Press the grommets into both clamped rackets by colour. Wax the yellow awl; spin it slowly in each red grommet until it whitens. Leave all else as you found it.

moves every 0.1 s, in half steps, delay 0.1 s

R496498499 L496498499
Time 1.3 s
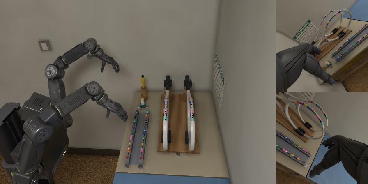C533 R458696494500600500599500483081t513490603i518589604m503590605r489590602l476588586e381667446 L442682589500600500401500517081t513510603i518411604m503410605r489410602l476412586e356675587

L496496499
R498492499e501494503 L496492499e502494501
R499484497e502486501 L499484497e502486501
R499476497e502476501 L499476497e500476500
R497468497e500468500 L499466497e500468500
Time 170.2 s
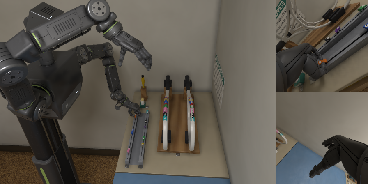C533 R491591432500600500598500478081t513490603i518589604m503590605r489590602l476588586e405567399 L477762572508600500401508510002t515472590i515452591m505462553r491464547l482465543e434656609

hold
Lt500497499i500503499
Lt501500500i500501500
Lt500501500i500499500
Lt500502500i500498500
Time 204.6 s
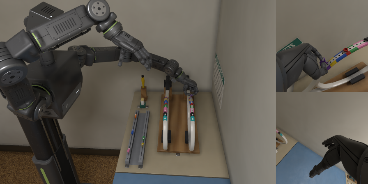C533 R491591432500600500598500478081t513490603i518589604m503590605r489590602l476588586e404567399 L561701536508598481401510509002t515472589i515452592m505462553r491464547l482465543e469650585

L496512499
L496512499
L496512499
L496514499
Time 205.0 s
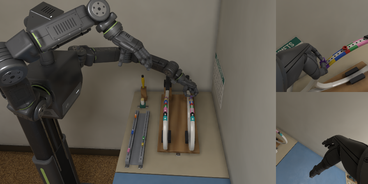C533 R491591432500600500598500478081t513490603i518589604m503590605r489590602l476588586e404567399 L561704536508598481401510509002t515472590i515452592m505462553r491464547l482465543e469651584

L496514499
L496512499
hold
hold
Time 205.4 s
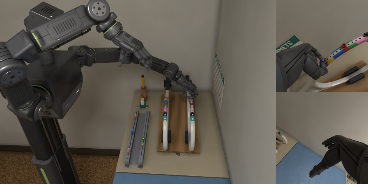C533 R491591432500600500598500478081t513490603i518589604m503590605r489590602l476588586e404567399 L560706536508598481401510509002t515472590i515452592m505462553r491464547l482465543e469652584

hold
Lt501497499i501503498
Lt500501500i500501500
Li500499500
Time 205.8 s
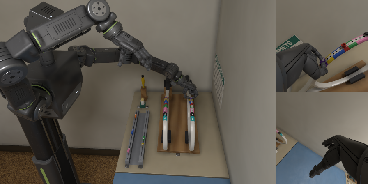C533 R491591432500600500598500478081t513490603i518589604m503590605r489590602l476588586e404567399 L560706536508598481401510509002t515472590i515452592m505462553r491464547l482465543e469652584

L498500499t500501500i500498500
Lt500502500i500497500
Lt500503500i500497500
Lt499509501i498490500m500501503r500501503l500500501
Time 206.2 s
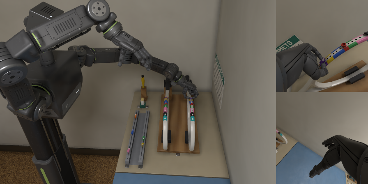C533 R491591432500600500598500478081t513490603i518589604m503590605r489590602l476588586e404567399 L560706536508598481401510509006t515474590i515449592m505462553r491464547l482465543e469653584

Lt499511502i499492500m500501506l500502504
Lt499506501m500501506r500502506l500501503
Lt500499500m500500505r500500503
L496496501m500500504r500499503l500500501
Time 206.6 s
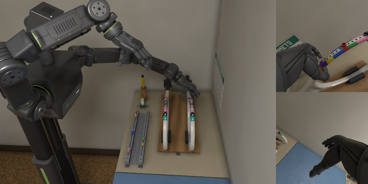C533 R491591432500600500598500478081t513490603i518589604m503590605r489590602l476588586e404567399 L561707536508598481401510509019t514484591i514441592m505464559r491466552l481467546e469653584

L496494501r500500502l500500501
L496488499
L498478499l501500501
L487462500r500500501l501500501
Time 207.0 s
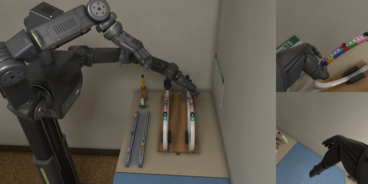C533 R491591432500600500598500478081t513490603i518589604m503590605r489590602l476588586e404567399 L560706536508598481401510509016t514481591i514441592m505464562r492465554l481467547e469652584

L470444500l500500501
L441432499r500501501l500500501
L407428498l500500501
L378434496
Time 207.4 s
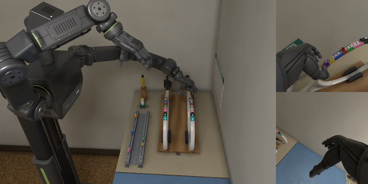C533 R491591432500600500598500478081t513490603i518589604m503590605r489590602l476588586e404567399 L556698536508598481401510509016t514481591i514441592m505464562r492466555l482467549e467650588

L358448493l500500501e433464573
L347468487e430464568
L344492479499502502500
L346518473
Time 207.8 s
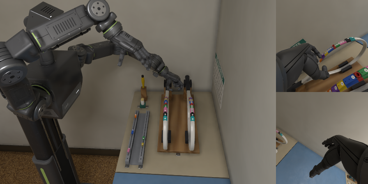C533 R490590432500600500598500478081t513490603i518589604m503590605r489590602l476588586e404567399 L535690535509598481401511509016t514481591i514441592m505464562r492466555l482467550e457644600

L351542471501502504500
L360566468
L372586466501504504500
L388604463501504504500
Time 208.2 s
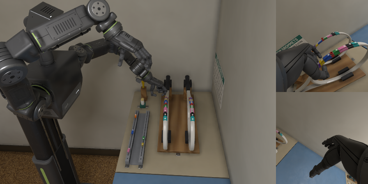C533 R491591432500600500598500478081t513490603i518589604m503590605r489590602l476588586e405567399 L512697531508598481401510510016t514481591i514441592m505464562r492466555l482467550e448643606

L403618462
L420628462501502504500
L432636464501502504500
L444642467e511578464
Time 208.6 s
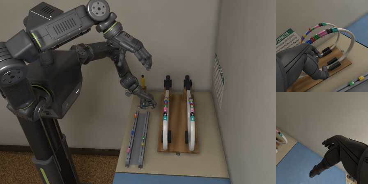C533 R491591432500600500598500478081t513490603i518589604m503590605r489590602l476588586e405567399 L498715526506598482401508511016t514481591i514441592m505464562r492466555l482467550e447650605

L453646470501502503500
L461648473
L470648476
L477636481
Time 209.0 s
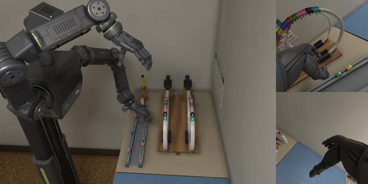C533 R491591432500600500598500478081t513490603i518589604m503590605r489590602l476588586e405567399 L491738521504598482401506512016t514481591i514441592m505464562r492466555l482467550e448663599

L485614488
L490588492e498544465
L495564496
L496546499500500500500t500499499i500501499l501501500
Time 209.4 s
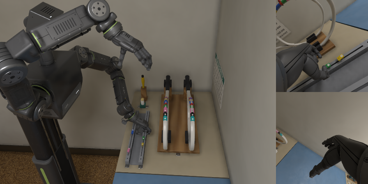C533 R491591432500600500598500478081t513490603i518589604m503590605r489590602l476588586e405567399 L489756519504598482401506512016t514481591i514441592m505464562r492466555l482467550e447674592

L498534499t500496499i500504499m500500499r500500499
L497524501t500498500i500502500m499500500r500499500
L498516499t500499500i500501500m499500500r500499500
Lt500497499i500503499m500500499r500500499l500499499
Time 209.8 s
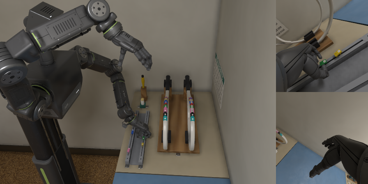C533 R491591432500600500598500478081t513490603i518589604m503590605r489590602l476588586e405567399 L489762519503598482401506512012t514478590i514443591m505464562r492466555l482468550e447677590

Lt500501500i500501500m501500500r500501500l500500501
Lt500499500i500503500l500499500
Lt500500501i500500501m500500501r500500501l500500501
Li500499500
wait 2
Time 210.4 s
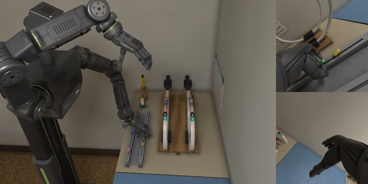C533 R491591432500600500598500478081t513490603i518589604m503590605r489590602l476588586e405567399 L489763519504598482401506512010t514477591i515444591m505464562r492466556l482467550e446678589

Lt500495500i500505500
Li500505500
Li500505500
Li500505500
Lt500501500i500505500
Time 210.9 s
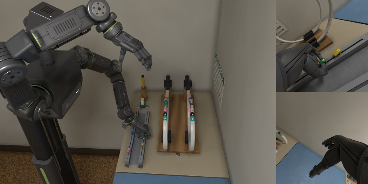C533 R491591432500600500598500478081t513490603i518589604m503590605r489590602l476588586e405567399 L489763519504598482401506512004t514473591i515448592m505464562r492466556l482467550e446678589

Lt500503499i500501499
Lt501499498i501502498m500500499r500500499l500500499
Lt501495497i501503497m500500497r500500497l500500498
L498498499t501496498i501504498l501500498
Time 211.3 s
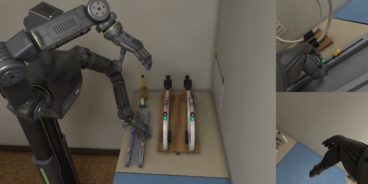C533 R491591432500600500598500478081t513490603i518589604m503590605r489590602l476588586e405567399 L489763519504598482401506512004t514474590i515451591m505464562r492466555l482467550e446678589

L498492499t500496499i500505499m500500497r500500497l501500498
L498486499m500500497l501500498
L497478501t500495499r500500498
L497466501i501505498m500500497r500500498l500500498
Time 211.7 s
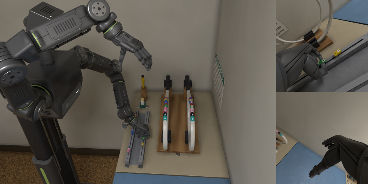C533 R491591432500600500598500478081t513490603i518589604m503590605r489590602l476588586e405567399 L489762519504598482401506512002t515473589i515452591m505464558r492466552l483467548e447677589

L500446500t501494498r500500498
L503420499
L506390500i501506497m500500498r500499498l500499498
L511368500e516432538
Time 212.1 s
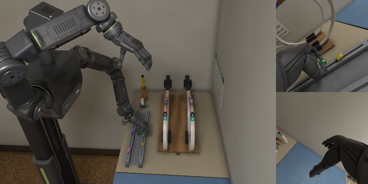C533 R491591432500600500598500478081t513490603i518589604m503590605r489590602l476588586e405567399 L489755519504598482401506512002t514472590i516452591m505464555r492467550l482467545e447674592

L515354499
L522350499m500499499r500499499l500499499
L530348500
L539350499
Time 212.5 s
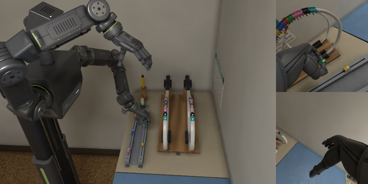C533 R491591432500600500598500478081t513490603i518589604m503590605r489590602l476588586e405567399 L492734519504598482401506512002t515472590i515453591m505463553r492465548l482466544e449663598

L549352499
L563358497r499499499
L576366496e534444495
L592378493e542452484
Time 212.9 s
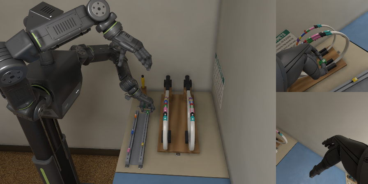C533 R491591432500600500598500478081t513490603i518589604m503590605r489590602l476588586e405567399 L498713519504598482401506512002t515472590i515453591m505463553r492465548l482465543e451653601

L607392492e548464473
L621410489
L635430488
L642452486
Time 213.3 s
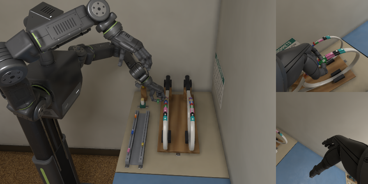C533 R491591432500600500598500478081t513490603i518589604m503590605r489590602l476588586e405567399 L516693518503598482401506512002t515472590i515453591m505463553r491464547l482465543e458647598

L649476484
L649500484
L644522485e562512412
L624538486
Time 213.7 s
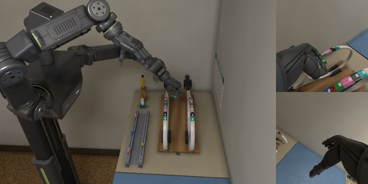C533 R491591432500600500598500478081t513490603i518589604m503590605r489590602l476588586e404567399 L535688516503598482401505513002t515472590i515453591m505463553r491464547l482465543e468647588

L596550488
L562546493
L531534496
L511520500
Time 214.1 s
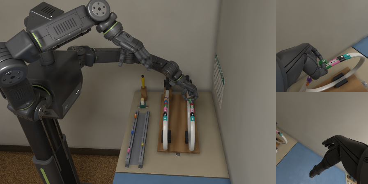C533 R491591432500600500598500478081t513490603i518589604m503590605r489590602l476588586e404567399 L555693514502598482401505513002t515472590i515453591m505463553r491464547l482465543e475649576

L502510501501500498500
hold
hold
hold
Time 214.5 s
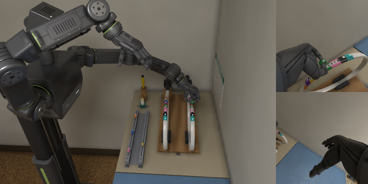C533 R490591432500600500598500478081t513490603i518589604m503590605r489590602l476588586e404567399 L558696514503598482401506513002t515472590i515453591m505463553r491464547l482465543e476651574

hold
hold
L496500501499498496500
L495504502497494486500
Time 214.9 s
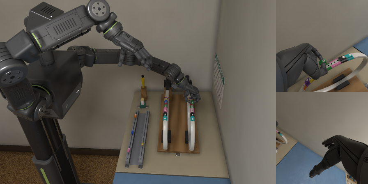C533 R491591432500600500598500478081t513490603i518589604m503590605r489590602l476588586e404567399 L558697513503598482401506513002t515472590i515453591m505463553r491464547l482465543e476651574

L494508500495492483500
L494510500i501507496
L496510501
L497510501
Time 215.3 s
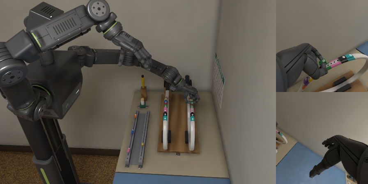C533 R491591432500600500598500478081t513490603i518589604m503590605r489590602l476588586e404567399 L558698514511597480401513509002t515473590i515453591m505463553r491464547l482465543e474653576

L498510499
L498510499
hold
hold
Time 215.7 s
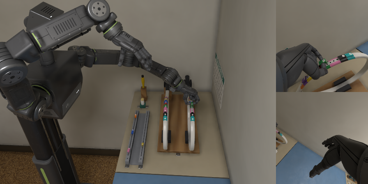C533 R491591432500600500598500478081t513490603i518589604m503590605r489590602l476588586e404567399 L558700514511597480401513509002t515473590i515453591m505463553r491464547l482465543e474654576

hold
L496500499
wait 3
L497500501
L497504501
L497506501
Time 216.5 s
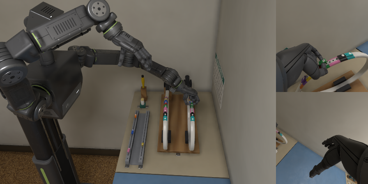C533 R491591432500600500598500478081t513490603i518589604m503590605r489590602l476588586e404567399 L558700514511597480401513509002t515473590i515453591m505463553r491464547l482465543e474654576

L498510499
L498510499
L496510499
L496508499
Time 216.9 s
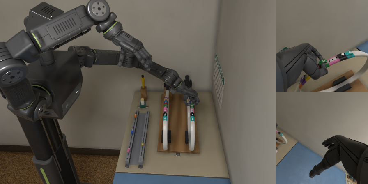C533 R491591432500600500598500478081t513490603i518589604m503590605r489590602l476588586e404567399 L558702514511597480401513509002t515473590i515453591m505463553r491464547l482465543e474655575

hold
hold
hold
Lt500497499i501503498
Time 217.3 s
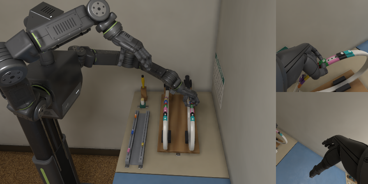C533 R491591432500600500598500478081t513490603i518589604m503590605r489590602l476588586e404567399 L558703514511597480401513509002t515473590i515453591m505463553r491464547l482465543e473655575

Lt500500501i500501500
Lt500501500i500499500
Lt500502500i500499500
Lt500503500i500498499
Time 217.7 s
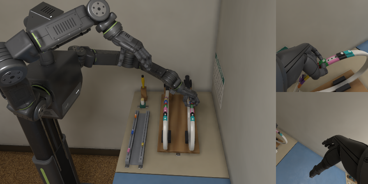C533 R491591432500600500598500478081t513490603i518589604m503590605r489590602l476588586e404567399 L558703514511597480401513509003t515473590i515451592m505463553r491464547l482465543e473655575

Lt500504500i500498499
Lt499510502i498490500m500501503r500500502l500500501
Lt499510502m500500505r500501503l501502503
Lt499504500i499494500m500500505r500502506l500502504
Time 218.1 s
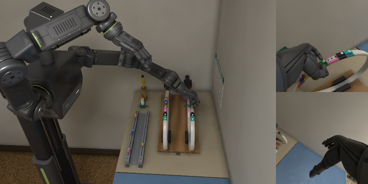C533 R491591432500600500598500478081t513490603i518589604m503590605r489590602l476588586e404567399 L558703514511597480401513509008t514476590i515449591m505463553r491464547l482465543e473655575

Lt500498499i500498500m500500505l500501502
L498496499m500500504r500500503l500500501
L498494499m500500503r500500502l501500501
L498486499m500500502
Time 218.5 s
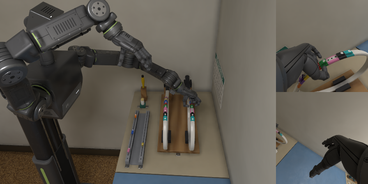C533 R491591432500600500598500478081t513490603i518589604m503590605r489590602l476588586e404567399 L558703514511597480401513509017t514482590i514441591m505463560r491466553l482467547e473655575

L497478501r500500502l500500501
L487464502l500500501
L469448504l500500501
L439440503l500500501e482474544
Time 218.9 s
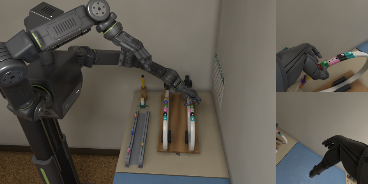C533 R491591432500600500598500478081t513490603i518589604m503590605r489590602l476588586e404567399 L557701514511597480401513509016t514480590i514441591m505463562r491466555l482467548e473654576

L405436504l500500501e469472561
L375446503498502499500e460474568
L356458503497502501500l501500501
L349480500497502503500
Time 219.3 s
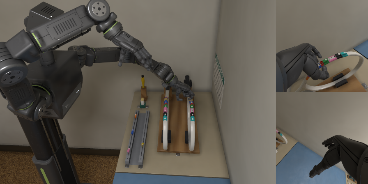C533 R491591432500600500598500478081t513490603i518589604m503590605r489590602l476588586e404567399 L546691514512597480401514509016t514480590i514441591m505463562r491466555l482467549e469650585

L346502497496502505500
L350526492493502506500
L355550489493502508500
L364572486491502507500
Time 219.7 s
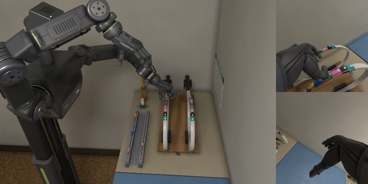C533 R490591432500600500598500478081t513490603i518589604m503590605r489590602l476588586e404567399 L526689514511597478401514509016t514480590i514441591m505463562r491466556l482467550e461649594

L378590485491504507500e463530519
L391608483491504507500e469538510
L406620483491504507500
L421630482491502507500
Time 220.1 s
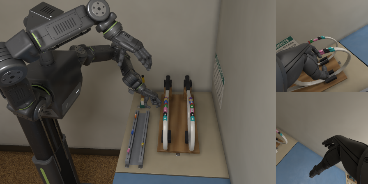C533 R490591432500600500598500478081t513490603i518589604m503590605r489590602l476588586e405567399 L503703512508596473401511510016t514480590i514441591m505463562r491466556l482467550e455654598

L434638482491502507500
L447644483492502505500
L457646484493502506500e481570472
L465648485494502504500e483570464
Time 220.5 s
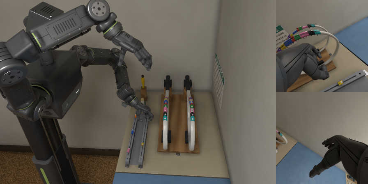C533 R491591432500600500598500478081t513490603i518589604m503590605r489590602l476588586e405567399 L493724509504595468401508510016t514480590i514441591m505463562r491466556l482467550e451664597

L473646488e483568460
L480634491497502501500e483564460
L486612493
L491586497
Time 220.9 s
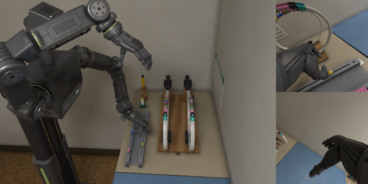C533 R491591432500600500598500478081t513490603i518589604m503590605r489590602l476588586e405567399 L489744507502594466401506511016t514480590i514441591m505463562r491466556l482467550e448675591

L494564498
L496546499t500498500
L497534501500500500500t500497499i500503499m500500499r500500499l500500499
L498524499t500498500i500502500m500500501r501500500l500501500
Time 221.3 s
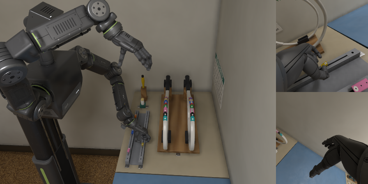C533 R491591432500600500598500478081t513490603i518589604m503590605r489590602l476588586e405567399 L487759506501594466401506512015t514480590i514441591m505463562r491466556l482467550e446681587

L497516501i500501500m500500501r501500500l500500501
L500508500t500497500i500503500m500500499r500500499l500500499
Lt500501500i500500501m500500499r499500500l500499500
Lt500499500i500503500
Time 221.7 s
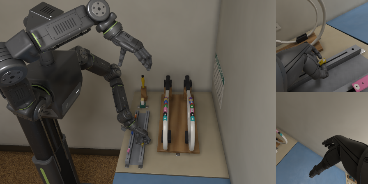C533 R491591432500600500598500478081t513490603i518589604m503590605r489590602l476588586e405567399 L487762506501594466401506512012t514478590i514443591m505463563r492466555l482467550e445682585

Li500501500m500500501r500500501l500500501
Li500502499
Li500499500
hold
Lt501496501i501504501
hold
Li500505500
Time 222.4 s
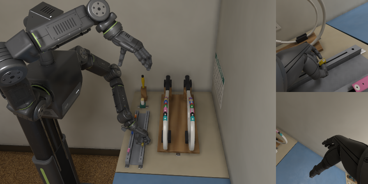C533 R491591432500600500598500478081t513490603i518589604m503590605r489590602l476588586e405567399 L488763506501594466401506512009t514476590i515445592m505463562r492466556l482467550e445683585

Lt500498500i500506500
Li500505500
Lt500502499i500501499
Lt500499498i500502498m500500499r500500499l501500499
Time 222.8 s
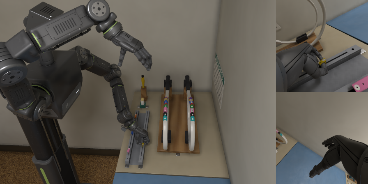C533 R491591432500600500598500478081t513490603i518589604m503590605r489590602l476588586e405567399 L488763506501594466401506512003t515473591i515451592m505463562r492466556l482467550e445683585

Lt501495497i501504497m500500497r500500497l501500498
L497496501
L497492501t501495498i501505498m500500497l501500498
L497486501m500500497r500500498l500500498
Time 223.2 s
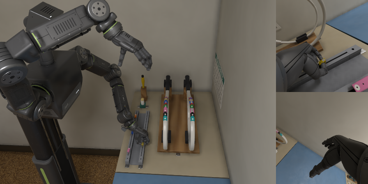C533 R491591432500600500598500478081t513490603i518589604m503590605r489590602l476588586e405567399 L488762506501594466401506512002t515473590i515452591m505463560r492466553l482467548e445683585

L498478499r500500498l500500498
L498464499t500495498m500500497r500500498l500500498
L499446502
L502418507m500500498r500500498l500500498e518454532
